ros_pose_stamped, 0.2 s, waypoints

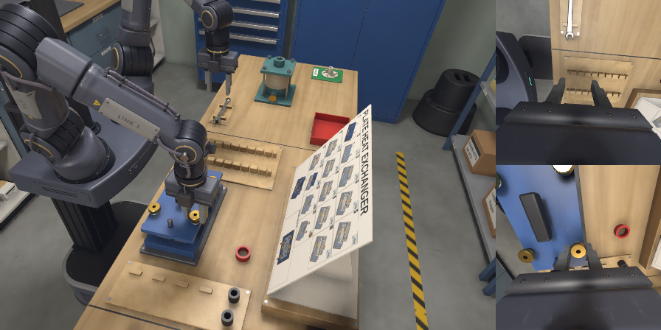R 445 -267 108, 0 0 -100, 100 -6 0, 29. L 371 155 202, 0 0 -100, 100 0 0, 50. Base. Camera 668 -753 756, -15 72 -67, 97 24 4
right_pose: {position: {x: 0.4445, y: -0.2670, z: 0.1084}, orientation: {x: -0.728, y: -0.686, z: 0.001, w: 0.000}}
right_gripper: {position: 0.0289}
left_pose: {position: {x: 0.3709, y: 0.1555, z: 0.2022}, orientation: {x: 0.706, y: 0.708, z: 0.001, w: 0.000}}
left_gripper: {position: 0.0499}
base: {forward: 0.0000, left: 0.0000, turn_left: 0.000}

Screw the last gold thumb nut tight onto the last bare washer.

right_pose: {position: {x: 0.4447, y: -0.2669, z: 0.1080}, orientation: {x: -0.885, y: -0.466, z: 0.004, w: -0.002}}
right_gripper: {position: 0.0000}
left_pose: {position: {x: 0.3708, y: 0.1554, z: 0.2023}, orientation: {x: 0.706, y: 0.708, z: 0.001, w: 0.001}}
base: {forward: 0.0001, left: 0.0000, turn_left: 0.000}
